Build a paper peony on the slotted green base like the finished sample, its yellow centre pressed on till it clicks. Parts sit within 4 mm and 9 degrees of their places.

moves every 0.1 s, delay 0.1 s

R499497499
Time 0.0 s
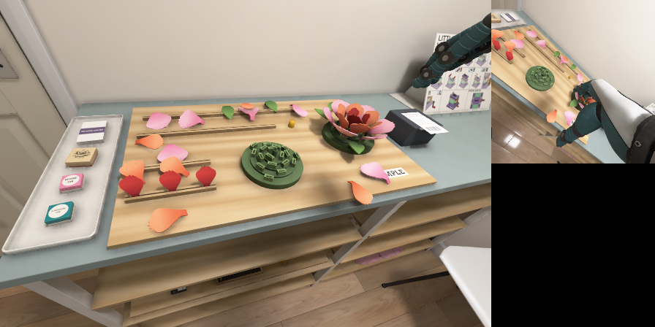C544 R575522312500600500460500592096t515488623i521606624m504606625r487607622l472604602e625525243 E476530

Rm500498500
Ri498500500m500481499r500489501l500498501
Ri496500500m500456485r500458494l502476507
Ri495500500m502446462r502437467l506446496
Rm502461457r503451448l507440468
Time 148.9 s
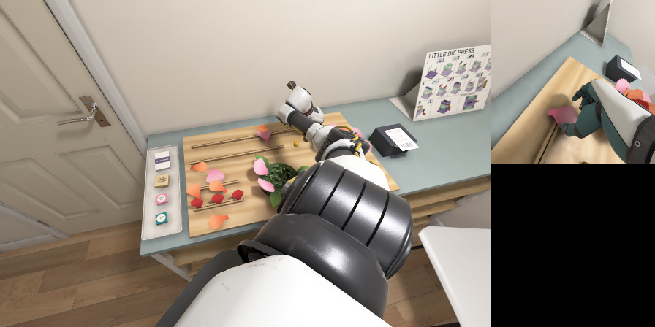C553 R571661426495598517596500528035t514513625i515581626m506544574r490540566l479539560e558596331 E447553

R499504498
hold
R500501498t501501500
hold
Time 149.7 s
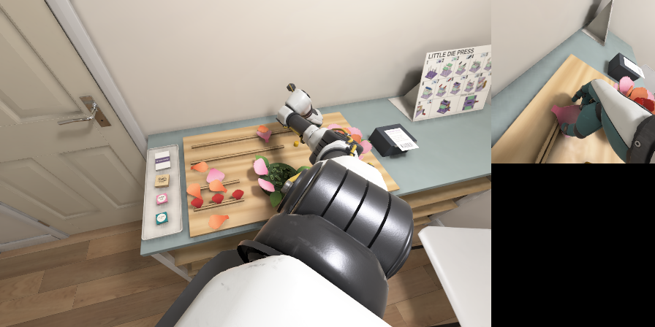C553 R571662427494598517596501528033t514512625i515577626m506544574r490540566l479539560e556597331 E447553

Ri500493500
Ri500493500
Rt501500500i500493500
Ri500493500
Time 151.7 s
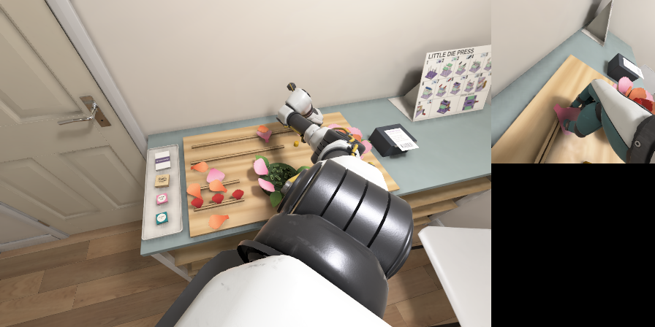C553 R571661427494598516596501528007t514521624i518543623m506544565r490540559l479540554e558596331 E447553

R500496498t502510498i500498499l500501499
R500495498t502511498m500500501r499501500
R500494498t503515498i501496498
R499493498t502515497i501494497
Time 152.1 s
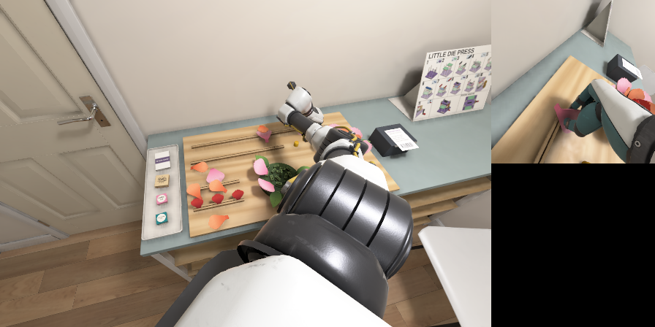C553 R571660427494598516596501528004t514524624i518541622m507544564r490542558l478541552e559595331 E447553

R499493498t502515497i501493497r500500499
R500493498t502516496i500492496
R500493498t503517496i500492496r500501499
R500493498i501491495m500501499r500501499l500501499
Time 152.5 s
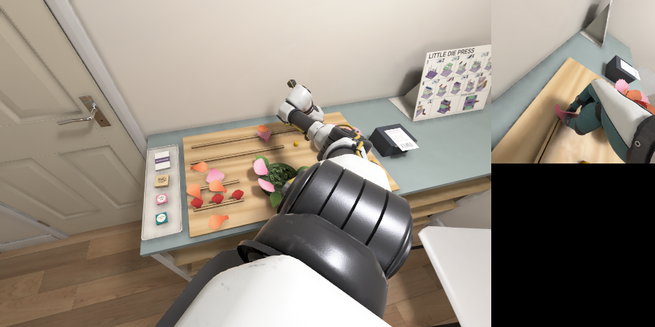C553 R571658426494598517596501528000t514528624i519540622m507544565r490542558l478541552e561593331 E447553

R499493498
R499493498
R499494498
hold
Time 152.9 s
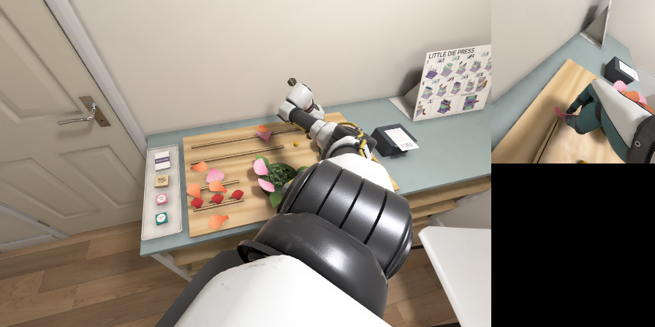C553 R571656426495598517596500528000t513529624i519540622m507545564r490543557l478542551e562592331 E447553

R499496498t505515496m500500499r500501499
R500489499
R500479499
R500470498
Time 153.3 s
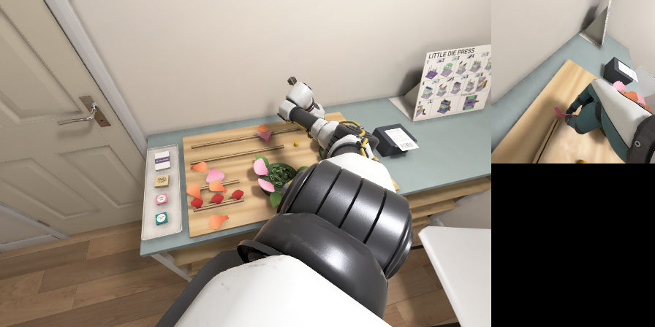C553 R571654427495598517596500528000t514529624i519540622m507545563r490543556l478542551e565589331 E447553

R499468497
R499478498
R499490498
hold
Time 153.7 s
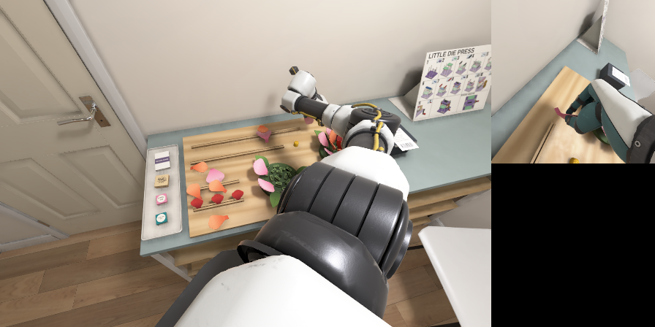C553 R571644427495598517596500528000t514530624i519540622m507545563r490543556l478542551e570580333 E447553

Ri502492496
hold
R491496498500499502500t505513497i501495498
R476494499501498506500t505510497i501497498
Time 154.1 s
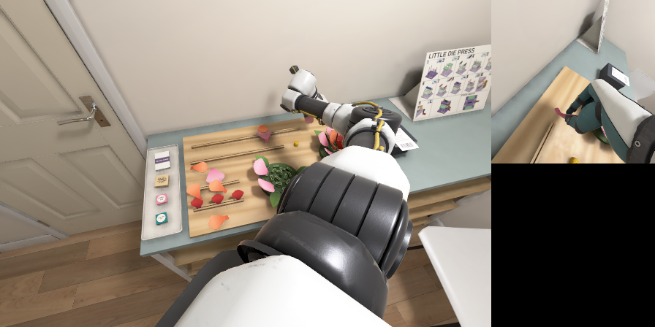C553 R571644427494598517596501528000t514530624i518541622m507545563r490543556l478542551e570579333 E447553

R461492499502498509500t505508498i501497499
R451492499502497512500t504507498i500497499
R446491498502496513500i500495498
R446490498502496514500
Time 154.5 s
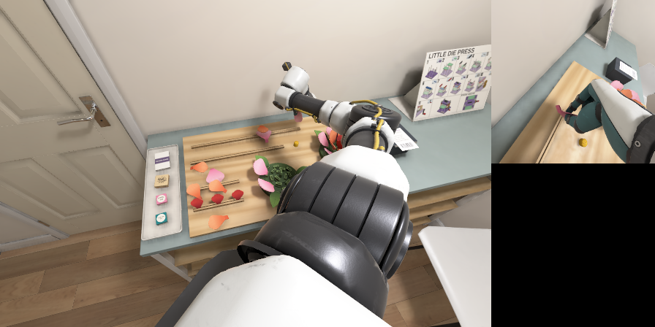C553 R554642427480596518594513532000t516531624i518543623m507545563r490543556l478542551e569579334 E447553

R446490497502496514500i501496498
R446489496502496514500
R447489495503495515500t502506499i500497499
R447489495503495515500
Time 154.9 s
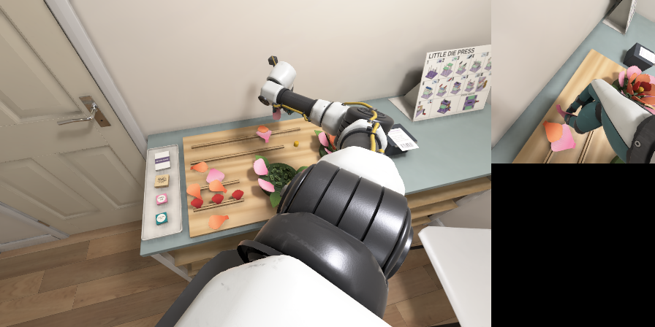C553 R531638426461590519588530538000t515530624i519542622m507545563r490543556l478542551e566582334 E447553

R448488494503496515500
R446488493503496516500
R447487492503496516500
R447488491502495517500
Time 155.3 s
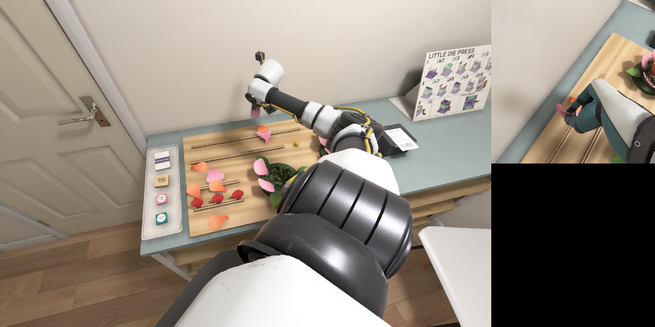C553 R509634424442579520577546544000t515530624i518542623m507545563r490543556l478542551e562587334 E447553

R450487491502496516500
R456488491503496514500
R468491493502497510500
R485495496
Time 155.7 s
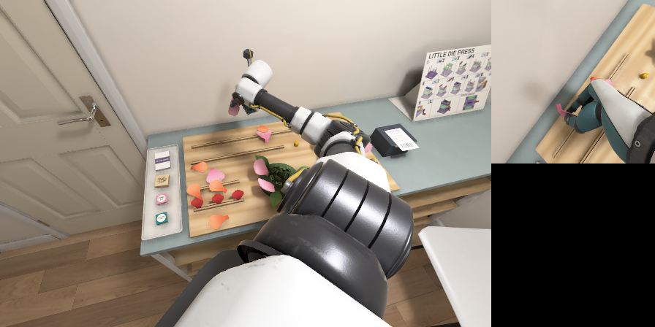C553 R489629421426564519564559550000t515530624i518542623m507545563r490543556l478542551e557593333 E447553

R496497498500500502500
hold
hold
hold
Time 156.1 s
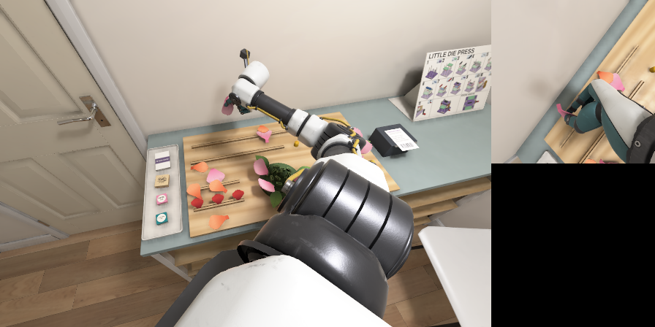C553 R487628421424562519562561550000t515530624i518542623m507545563r490543556l478542551e557593333 E447553

hold
R499499499
R499499500
hold
hold
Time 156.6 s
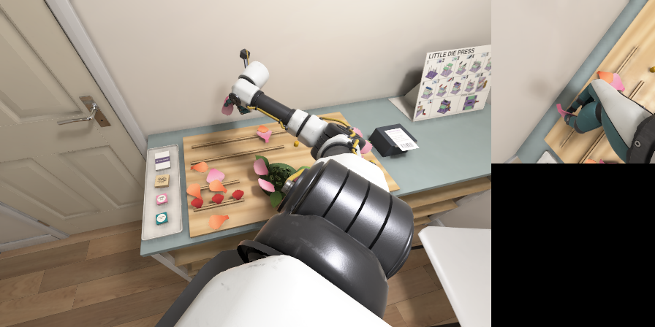C553 R487629421424562519562561550000t515530624i518542623m507545563r490543556l478542551e556593333 E447553

Rt501506499
hold
B500500499
B499498492
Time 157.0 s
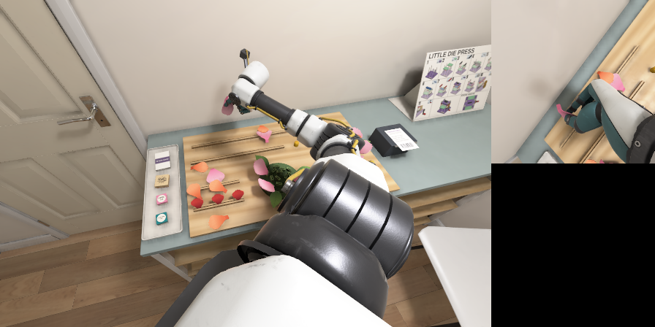C553 R487629421424562519562561550000t515530624i518542623m507545563r490543556l478542551e557593333 E447553

B497494480
B494489465
B491485452
B490483441
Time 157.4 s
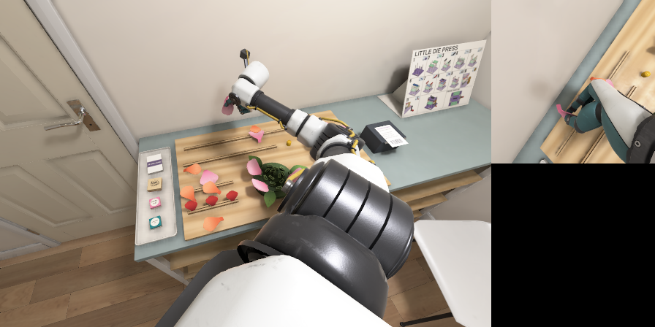C553 R488629421424562519562560550000t515530624i518542623m507545563r490543556l478542551e562593333 E447553

R503498498 B489481434
B487479429
B487479428
B488480430
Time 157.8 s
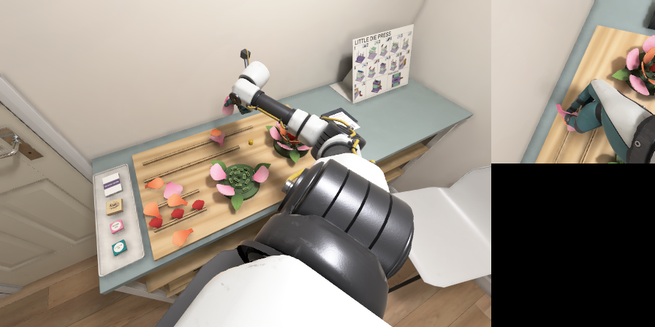C553 R487629421424562519562561550000t515530624i518542623m507545563r490543556l478542551e561593332 E447553

B489482435
B490483443
B491486453
B494490466
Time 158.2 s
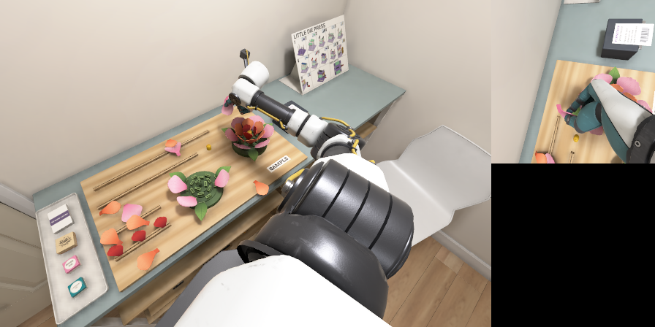C553 R487629421424562519561561550000t515530624i518543623m507545563r490543556l478542551e558593332 E447553

B497495480
hold
hold
hold
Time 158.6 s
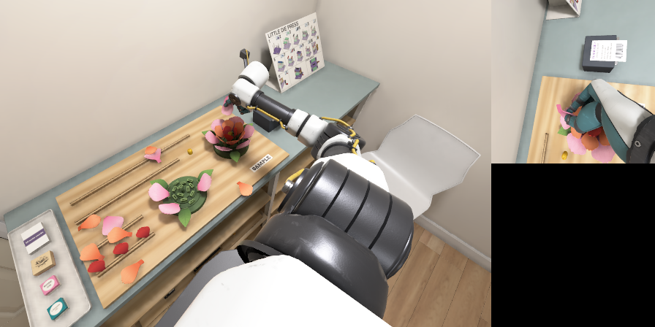C553 R486628420424562519561561550000t515530624i518543623m507545563r490543556l478542551e556593333 E447553

hold
hold
hold
hold
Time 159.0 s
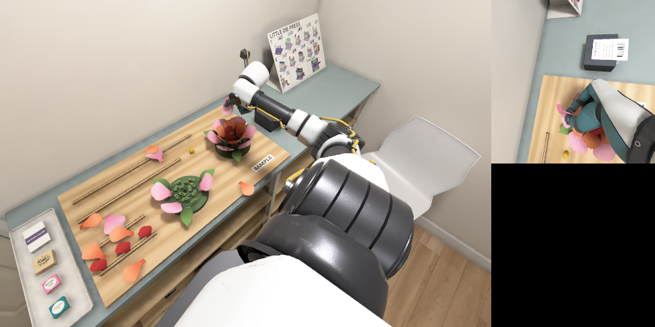C553 R487629421424562519562561550000t515530624i518543623m507545563r490543556l478542551e557593333 E447553

hold
R512499496492498496500
R526499493483496493500
R539498489477494491500
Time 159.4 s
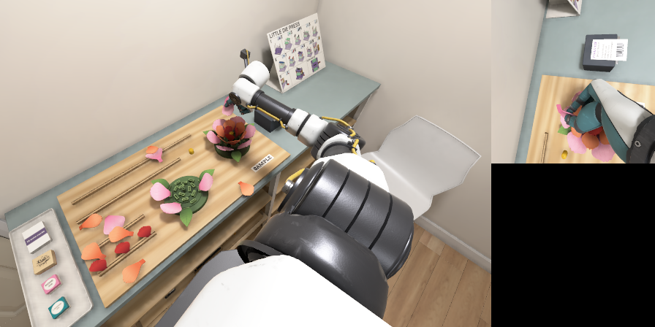C553 R490629420426565513563562547000t515530624i518543623m507545563r490543556l478542551e558589335 E447553

R546499484474494491500
R548499480474494493500
R547502478476494494500
R544512478479494495500t501506498
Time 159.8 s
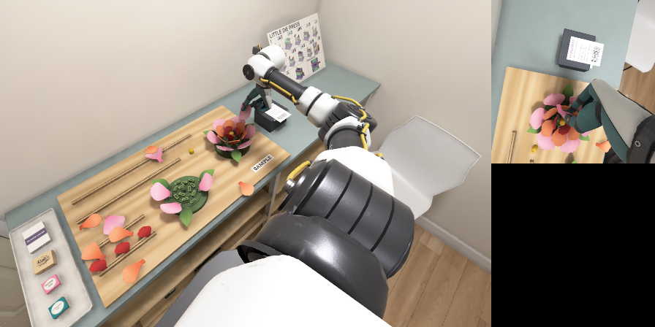C553 R508630413433572483567569529000t515530624i518543623m507545563r490543556l478542551e561579339 E447553

R538524479483495496500
R530537480487497496500
R523543483492499496500
R515546487495499497500
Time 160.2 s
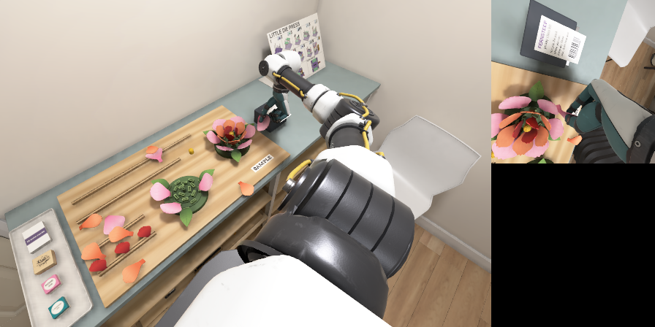C553 R523642405438570463569570517000t514530624i518542623m507545563r490543556l478542551e559584338 E447553

R511544490
R504536494499500499500
R501526498
R498513499
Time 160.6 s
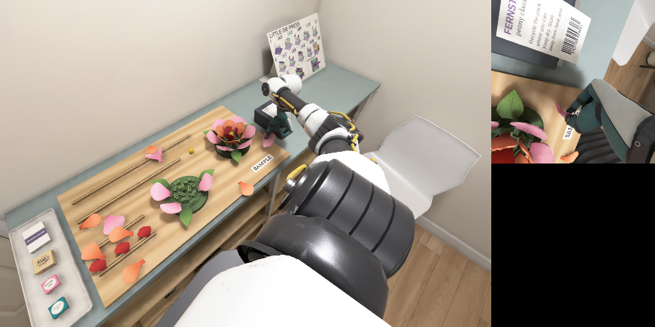C553 R527658402440569460570570515000t514530624i518542623m507545563r490543556l478542551e551592336 E447553

R498504498
hold
hold
hold
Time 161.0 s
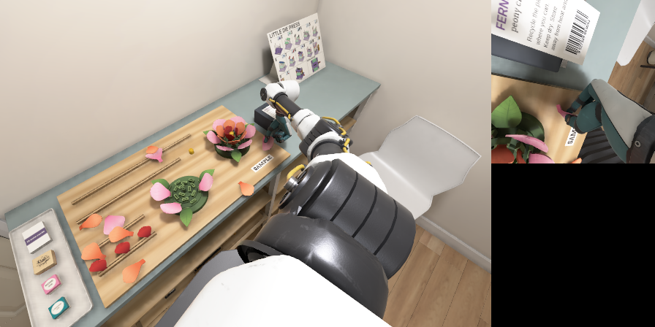C553 R527661402440570461570569515000t514530624i518542623m507545563r490543556l478542551e550593336 E447553

hold
R500497498
hold
R500497497
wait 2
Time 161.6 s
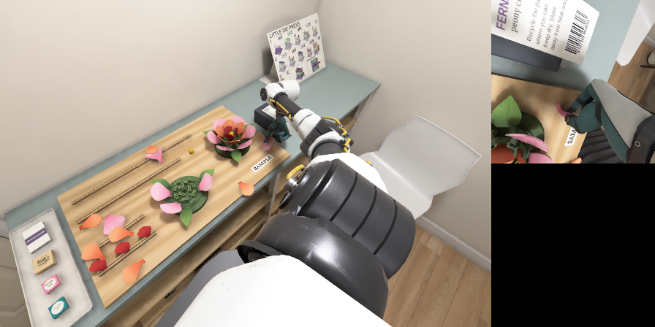C553 R527661402440570461570569515000t514530624i518542623m507545563r490543556l478542551e551593336 E447553

hold
Rt501505499
Rt500502500i500499500
R502498499t500499500i500501500
R503498499t500497500i499503501
R504498499t500495500i499504502
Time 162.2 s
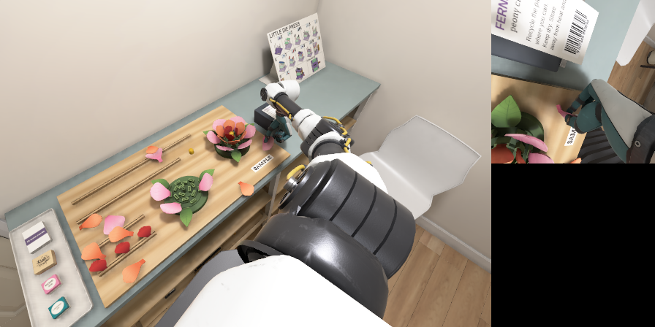C553 R527661402440570461570569515000t514529624i518544623m507545563r490543556l478542551e551593336 E447553

R504497499t501489500i497521502m500499505r500498503l501498502
R506496500t501494500m500499506r500499503l500499503
R508495500t501500500m500500506r500498506l500498505
R511494502t500507500i499506500m500500502r500499504l500499504
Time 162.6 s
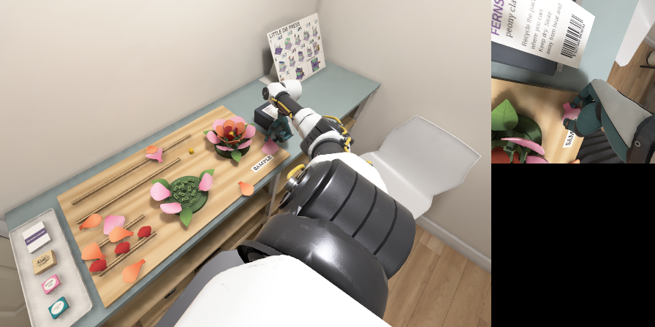C553 R530661403440570461570569515018t515521624i515562625m507544568r490542559l478541554e551592337 E447553

R513493503i500503500m500500502r500500503
R514491504m500500502r500500502l501500502
R513489504r500500502
R511480504m500500502r500500502l500500502
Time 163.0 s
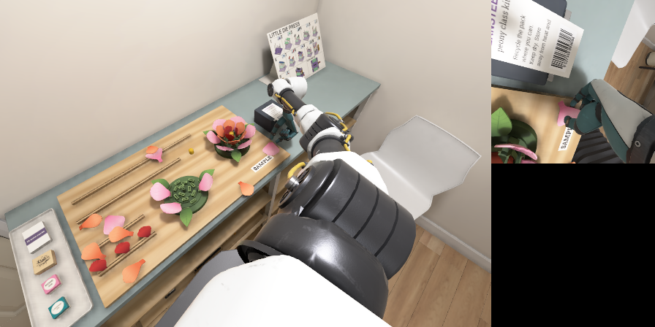C553 R535658405440569461570569515013t515527624i515566625m507544571r490541564l478539558e549589339 E447553

R509471503r500500502l500500502
R507464502m499500502r500499501
R505462500r500499501
R502474498
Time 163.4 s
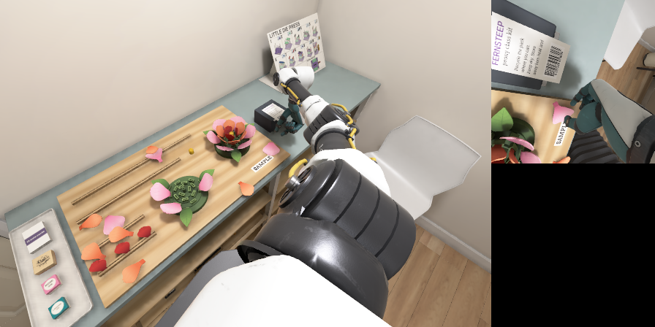C553 R539647407440570461570569515013t515527624i515567625m506544573r490541566l478539560e555583340 E447553

Rm500499501
R499497497
hold
hold
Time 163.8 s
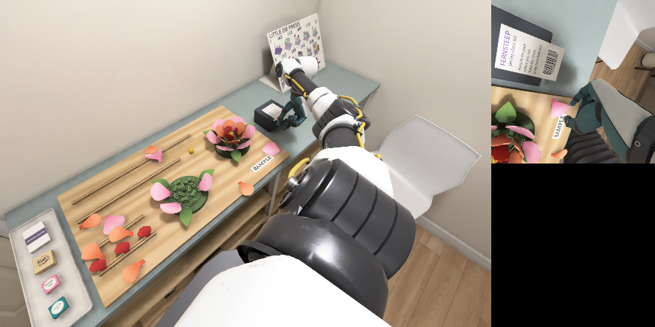C553 R539643408440570461570569515013t515527624i515567625m506543574r490540566l478539560e556582340 E447553

R495500499504502492500t500494500i500506500
R491503501508505484500t500482500i500518500
R488504501512508479500t500481500i499518500
R487504499515509477500t500487500
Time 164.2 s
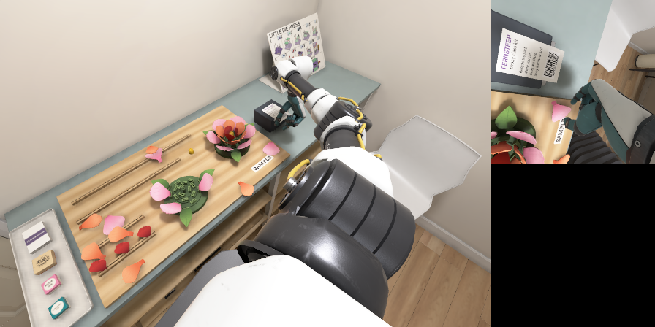C553 R537645409449580468580557516030t515516624i515579625m506543574r490540566l478539560e558585338 E447553

R488504496517510477500i500504500
R488505492519510479500
R491504488522510481500
R493503485524510483500
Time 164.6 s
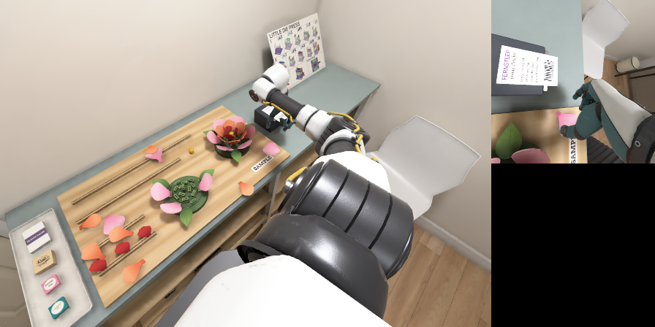C553 R534648409475597496596526514042t515507624i515586625m506543574r490540566l478539560e559594332 E447553

R495502482525510485500
R496502479526510487500
R497503475527509488500
R497505473528509490500
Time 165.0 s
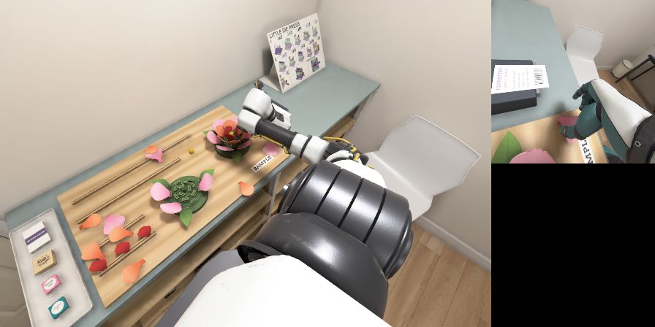C553 R533649403496594533600502505042t515507624i515586625m506543574r490540566l478539560e559606321 E447553

R496513473526508493500
R494521476523506496500
R495525485514503498500
R497522494
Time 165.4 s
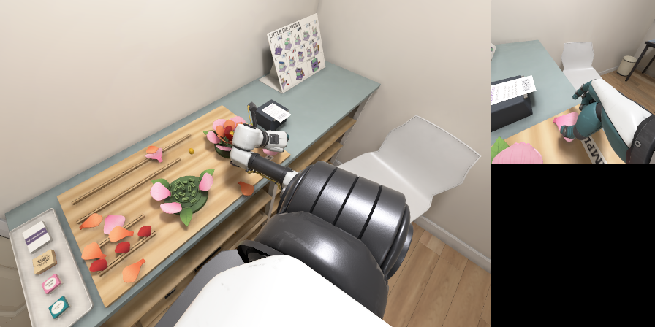C553 R531655394509578562600493494042t515507624i515586625m506543574r490540566l478539560e554620305 E447553

R499513499
R499505500
hold
hold
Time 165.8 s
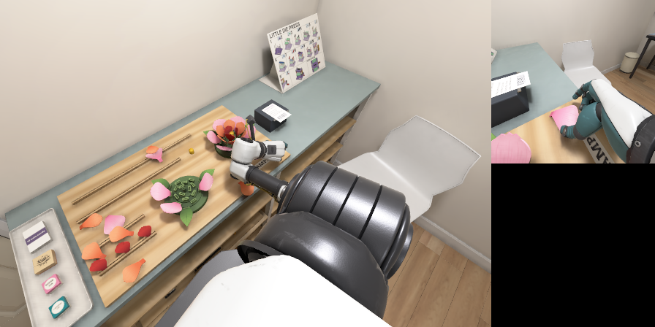C553 R531660394509576564600493494042t515507624i515586625m506543574r490540566l478539560e552621304 E447553

hold
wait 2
R499499501
hold
hold
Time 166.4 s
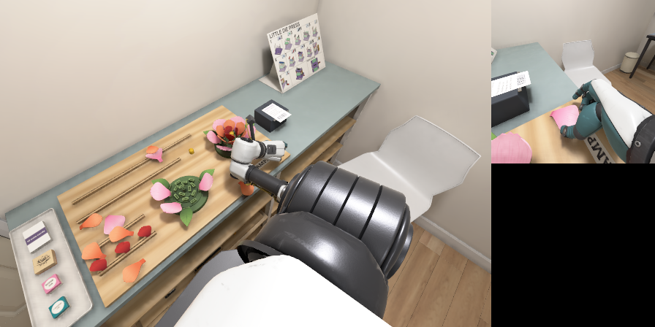C553 R531660394509576564600493494042t515507624i515586625m506543574r490540566l478539560e552621304 E447553

hold
R500500499
R501502499500501500500
R501505499
R500507499
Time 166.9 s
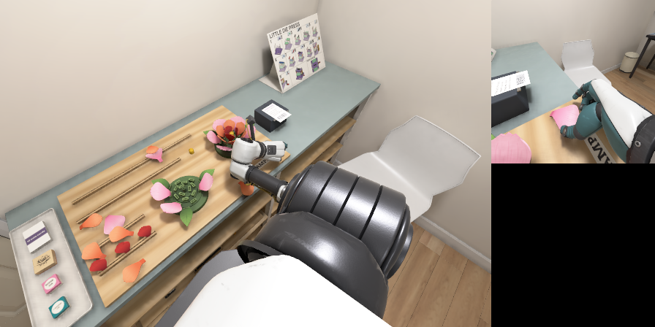C553 R532661394509576564600493493042t515507624i515586625m506543574r490540566l478539560e551621304 E447553

R499507499
R499506499
hold
hold
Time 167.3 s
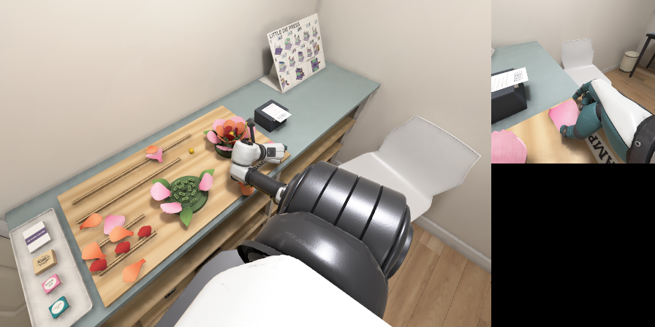C553 R532664394509576564600494493042t516507624i515586625m506543574r490540566l478539560e551622303 E447553

R500501500
Rt499506500i500495500
hold
R500500500i500495500
R500500500i500495500
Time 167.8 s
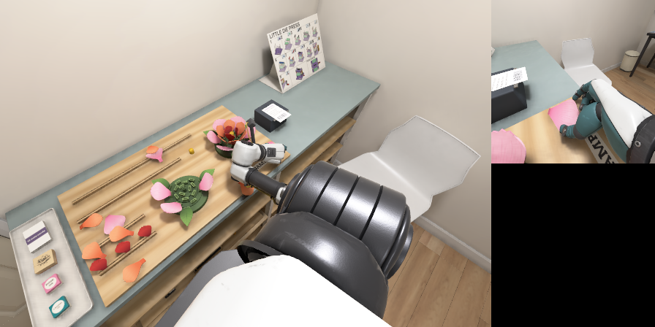C553 R531664394509576564600494494039t516508624i515582625m506543574r490540566l478539560e551622303 E447553

Rt499505500i500495500
Ri500495500
Rt499500500i500495500
Ri500495500
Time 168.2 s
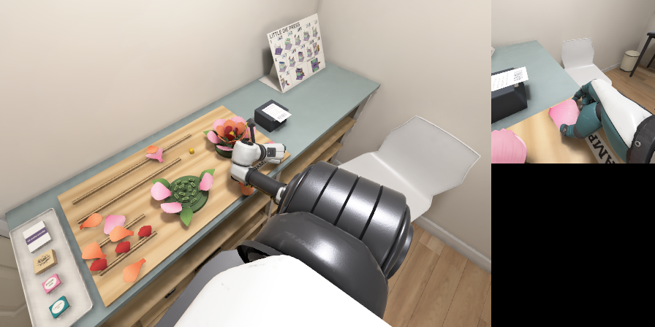C553 R531664394509576564600494494035t516509624i515576625m506543574r490540566l478539560e551622303 E447553

Ri500495500
Ri500495500
Ri500495500
Ri500495500
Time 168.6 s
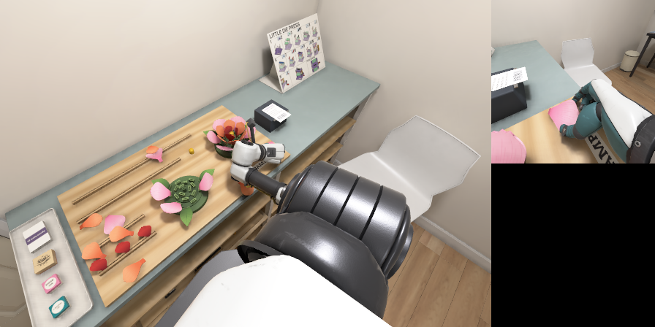C553 R531664394509576564600494493033t517508624i515569626m506543574r490540566l478539560e551622303 E447553

Ri500495500
Ri500495500
Ri500494500
Ri500494500
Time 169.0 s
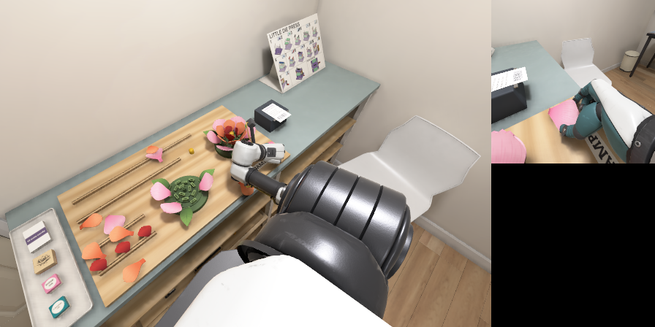C553 R532664394509576564600494493030t517508624i515563626m506543574r490540566l478539560e551622303 E447553

Rt498506500i500496499
Rt498513500i501492497m500501498r500500498l501500498
Rt499520498i502487494m500500497r500500497
Rt499520498i502488495m500500497r500500497l501500497
